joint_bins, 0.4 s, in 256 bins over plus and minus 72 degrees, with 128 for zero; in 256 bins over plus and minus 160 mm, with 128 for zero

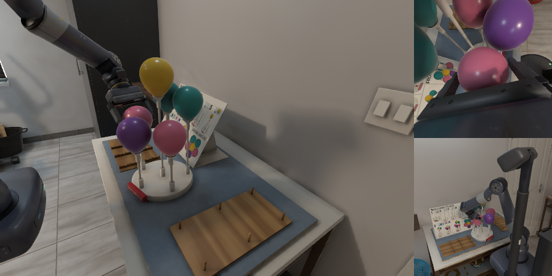R joints -34 33 90 -41 73 121, 475 111 1076, 22 -61 -76, -94 -35 1, 110. Torso joints 578. Base. Camera 321 -548 1340, 50 74 -45, 84 -54 5

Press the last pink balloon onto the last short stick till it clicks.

123 125 124 131 136 126 255 128 128 128 128
